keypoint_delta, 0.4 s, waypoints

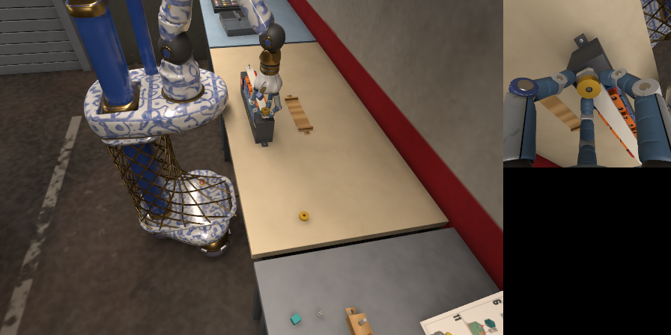R 69 615 808, 0 100 1, -65 0 76, 34, tips 0 -25 146, 21 12 147, -22 12 147. Base. Camera 1607, 2 75 66, 100 -3 0

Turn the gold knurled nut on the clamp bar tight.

R500500500489500522511500479t500506500i495497500m505497500 B500500500
